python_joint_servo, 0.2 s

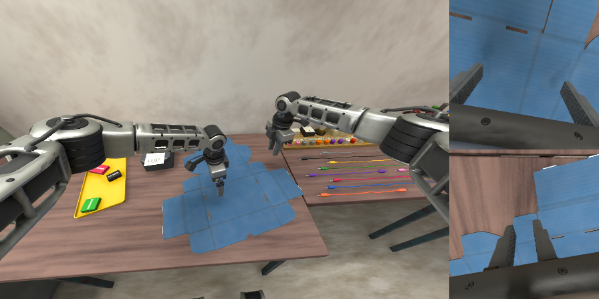R joints 78 35 -89 66 84 -81 -71, 552 -248 105, 0 0 -100, -98 -22 0, 25. L joints 81 7 -107 74 86 -71 -9, 458 -3 54, -1 1 -100, 98 21 0, 110. Torso joints 440. Base. Camera 122 -7 537, 72 -6 -69, -9 -100 0
right.servo_j([1.366, 0.617, -1.553, 1.153, 1.462, -1.412, -1.247])
right.gripper.move(0.025)
left.servo_j([1.412, 0.128, -1.865, 1.293, 1.503, -1.234, -0.156])
left.gripper.move(0.110)
torso.move(0.440)
base.move(0.000, 0.000, 0.000)

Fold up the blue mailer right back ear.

right.servo_j([1.335, 0.601, -1.560, 1.126, 1.442, -1.380, -1.251])
right.gripper.move(0.018)
left.servo_j([1.352, 0.102, -1.887, 1.222, 1.472, -1.188, -0.182])
